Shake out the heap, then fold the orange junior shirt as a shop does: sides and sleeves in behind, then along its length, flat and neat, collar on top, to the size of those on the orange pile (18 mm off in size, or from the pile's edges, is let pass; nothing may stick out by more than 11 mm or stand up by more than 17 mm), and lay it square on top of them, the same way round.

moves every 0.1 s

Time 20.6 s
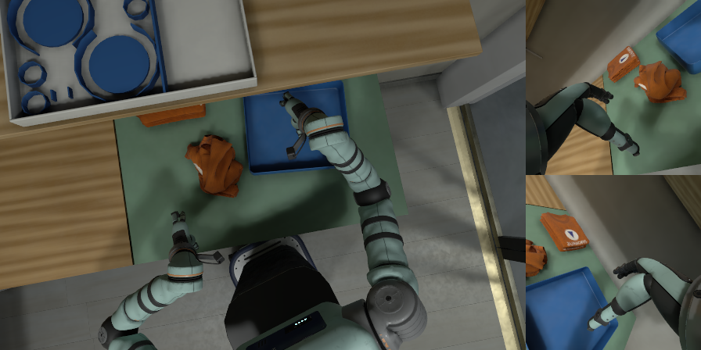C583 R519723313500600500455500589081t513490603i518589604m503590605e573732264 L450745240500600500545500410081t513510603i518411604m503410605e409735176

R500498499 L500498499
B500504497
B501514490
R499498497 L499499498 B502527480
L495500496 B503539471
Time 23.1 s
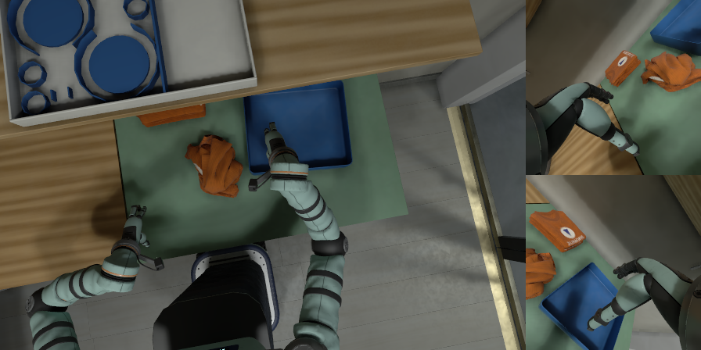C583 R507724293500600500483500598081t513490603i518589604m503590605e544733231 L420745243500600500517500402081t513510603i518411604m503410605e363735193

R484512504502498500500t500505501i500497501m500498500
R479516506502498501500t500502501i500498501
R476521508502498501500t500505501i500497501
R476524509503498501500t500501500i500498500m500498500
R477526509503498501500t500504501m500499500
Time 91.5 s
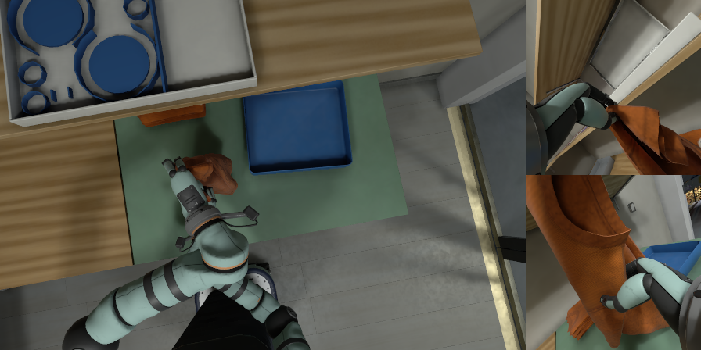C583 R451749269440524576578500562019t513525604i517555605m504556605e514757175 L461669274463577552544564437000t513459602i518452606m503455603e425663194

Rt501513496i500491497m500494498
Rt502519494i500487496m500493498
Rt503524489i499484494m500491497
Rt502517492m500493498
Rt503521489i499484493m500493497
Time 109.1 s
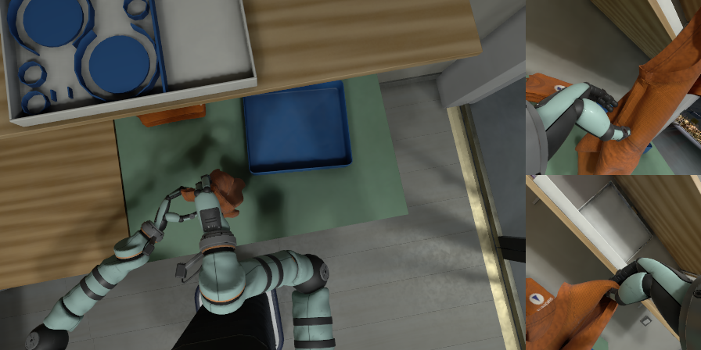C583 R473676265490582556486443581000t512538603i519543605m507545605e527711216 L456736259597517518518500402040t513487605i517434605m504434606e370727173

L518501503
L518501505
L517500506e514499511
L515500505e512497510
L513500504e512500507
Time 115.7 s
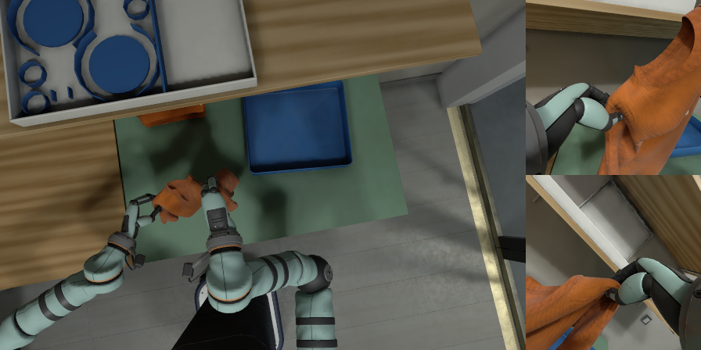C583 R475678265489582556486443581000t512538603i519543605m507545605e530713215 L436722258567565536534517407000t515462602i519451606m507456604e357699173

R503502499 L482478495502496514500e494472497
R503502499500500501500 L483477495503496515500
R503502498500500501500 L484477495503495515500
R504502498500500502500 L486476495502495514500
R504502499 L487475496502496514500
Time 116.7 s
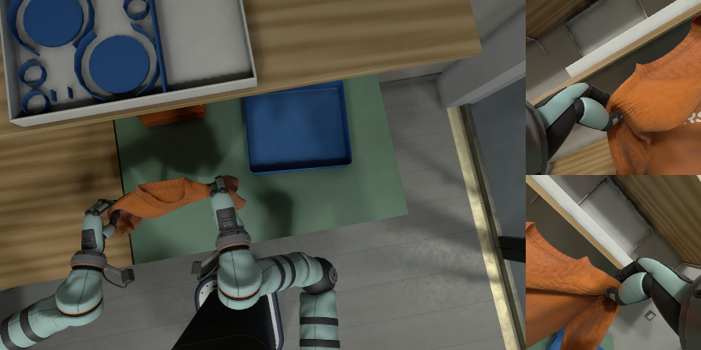C583 R478683265485582556489443581000t512538603i519543605m507545605e534718214 L419697255518583552529546416000t515462602i519451606m507456604e355675171

R504501498 L495472497504498514500
R504501499500500502500 L496475497503498512500t502472483
R504501499 L498479498502499510500
R503500499 L499484498502499508500
L499490498
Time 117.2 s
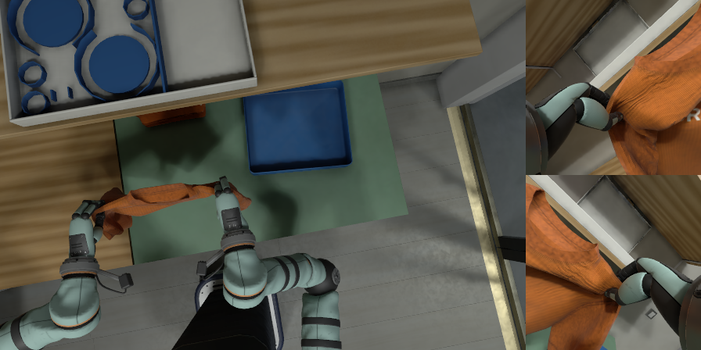C583 R480684265483581556490442581000t512538603i519543605m507545605e535719213 L416685254498582557520556420000t515462602i519451606m507456604e357667171

R501499499 L500496499501500501500
L500498499
hold
hold
L501498498
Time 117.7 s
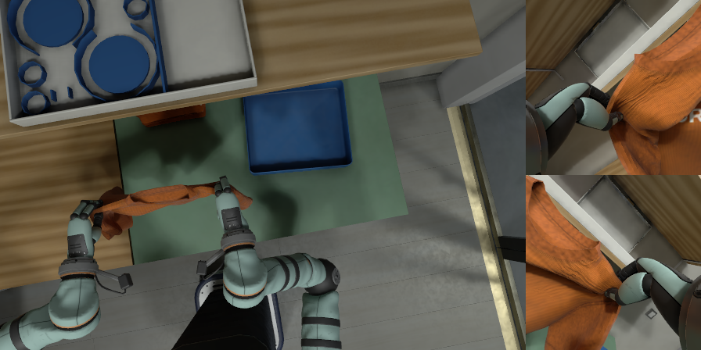C583 R480684265483581556490443581000t512538603i519543605m507545605e535719213 L416684254497582558519557420000t515462602i519451606m507456604e357667171

hold
hold
hold
hold
hold
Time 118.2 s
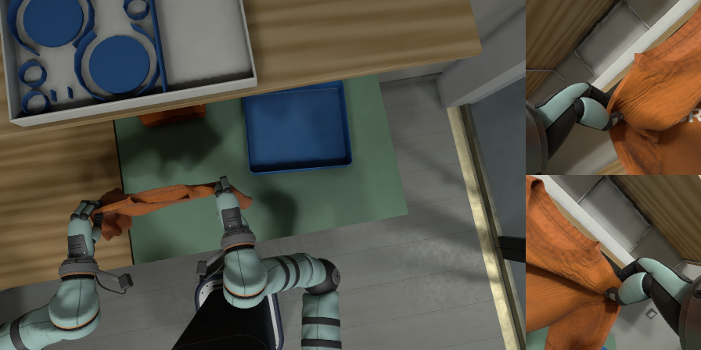C583 R480684265483581556490443581000t512538603i519543605m507545605e535719213 L416684254497582558520557420000t515462602i519451606m507456604e357667171

hold
hold
hold
hold
hold
hold
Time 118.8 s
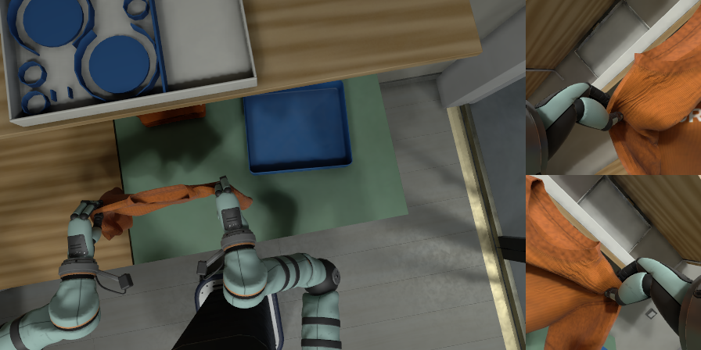C583 R480684265483581556490443581000t512538603i519543605m507545605e535719213 L416684254498582558520557420000t515462602i519451606m507456604e357667171

hold
hold
hold
R503497497 L500497497
R504495496 L499495495500500501500
R505494495499500500500 L498494494
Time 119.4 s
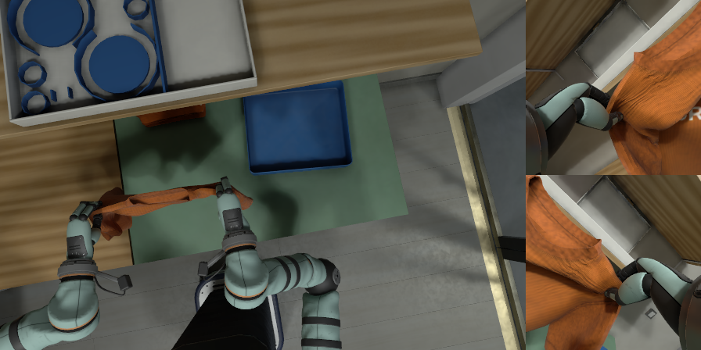C583 R481683265483581556490443581000t512538603i519543605m507545605e536719213 L415683253497582557519557420000t515462602i519451606m507456604e357666170

R505494495 L498494494
R504495496 L498494494
R504495496500500501500 L498495494
R503496497 L499496496500499500500
R502498498
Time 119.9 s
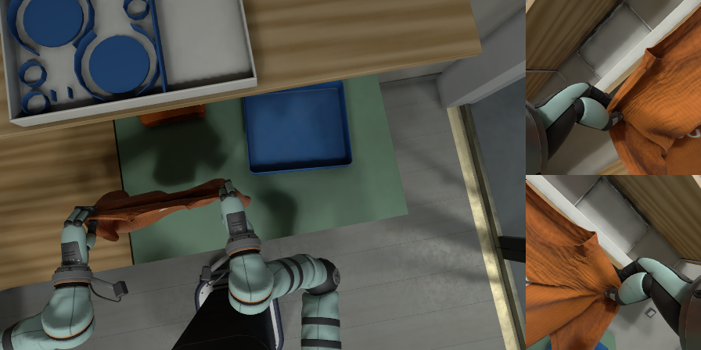C583 R482681263482582555491443582000t512538603i519543605m507545605e535719213 L414681251497582558519557420000t516462602i519451606m507456604e356665168

hold
L501499499
hold
hold
hold
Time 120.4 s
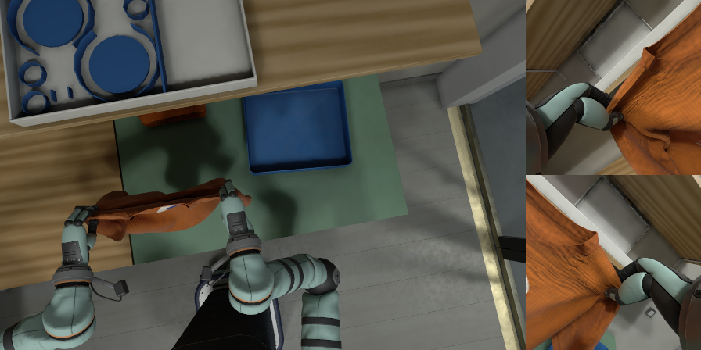C583 R482681263482582555491443582000t512538603i519543605m507545605e535719213 L414681251496582557520557420000t516462602i519451606m507456604e356665169

R498474513 L498474513
R497462521 L496462521
R502515495e510512494 L500515494
R507563469e525554475 L506563469
R503509491e505510496 L502509492
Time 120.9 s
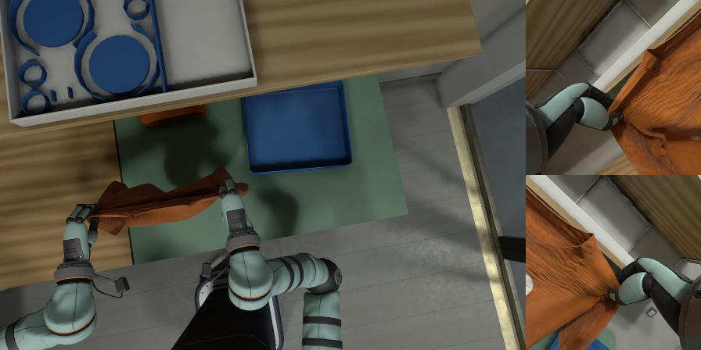C583 R483687262483582555491443582000t512538603i519543605m507545606e538723211 L414687250496582557520557420000t516462602i519451606m507456604e355668169

R497444522e484454521 L496444522
R500488504 L499488503500500500500
R506557472 L505557472e488522495
R504532479 L504532480e493510496
R500477502 L500476502
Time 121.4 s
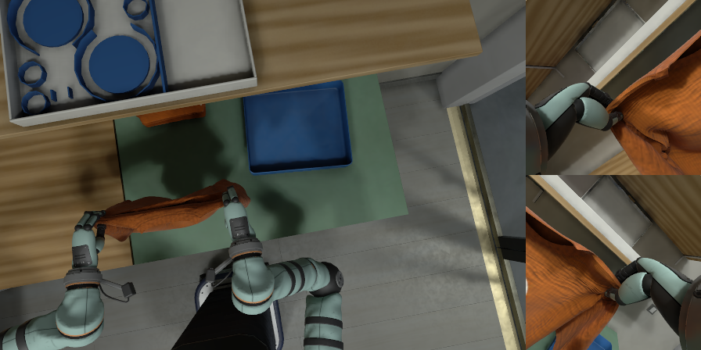C583 R483689261482582555491443582000t512538603i519543605m507545606e538724210 L415689249496581558520557421000t516462602i519451606m507456604e355668168

R499470508 L499470507
L499489503
hold
hold
hold
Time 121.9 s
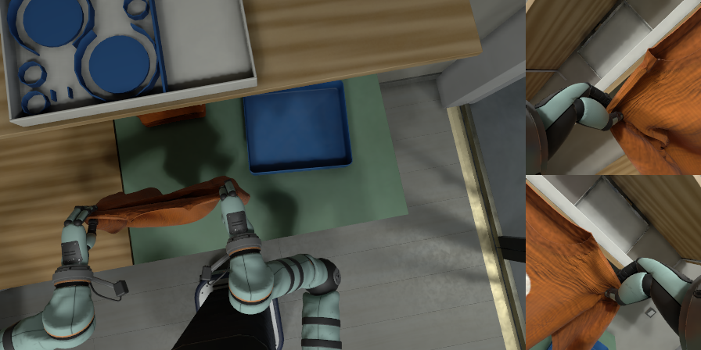C583 R482682263482582555491443582000t512538603i519543605m507545606e536718213 L414682251496582558520557420000t516462602i519451606m507456604e356665169

hold
L501498498
hold
hold
hold
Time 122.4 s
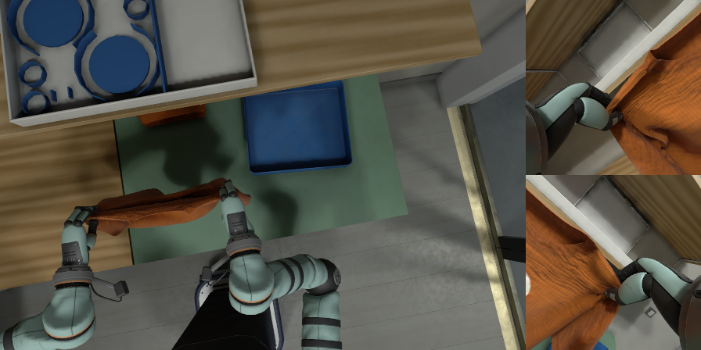C583 R482681263482582555491443582000t512538603i519543605m507545606e536718213 L414681251496582558520557420000t516462602i519451606m507456604e356665169

hold
hold
hold
hold
hold
